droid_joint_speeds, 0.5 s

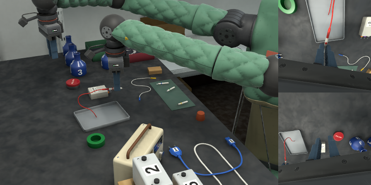R joints -12 99 25 94 100 -102 36, 619 -755 191, 0 1 -100, -48 -88 0, 20. L joints 97 -21 -81 67 93 -98 -148, 617 -485 125, -1 1 -100, -83 -56 0, 6. Torso joints 453. Camera 1475 83 693, -76 -42 -50, -48 88 -1

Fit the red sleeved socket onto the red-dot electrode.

[0.00, 0.01, 0.00, -0.02, 0.01, 0.00, -0.01, 0.82, -0.10, 0.00, -0.12, 0.02, -0.05, 0.10, 0.01, 1.00, -0.006]
